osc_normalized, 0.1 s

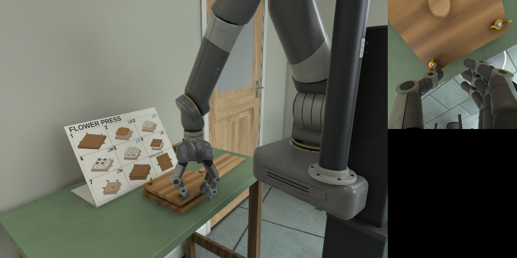R 304 254 871, 0 0 -100, -34 -94 0, 41, tips 0 -32 176, 30 33 178, 0 33 178, -30 32 178. Base. Camera -293 671 1279, 79 -55 -27, -58 -81 -3

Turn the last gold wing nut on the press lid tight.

[0.041, 0.042, 0.001, 0.000, 0.000, 0.000, 0.43, 0.000, 0.000, 0.000, 0.000, 0.000, 0.000, 0.000, 0.000, 0.000, 0.000, 0.000, 0.000, 0.000, 0.000, 0.000]
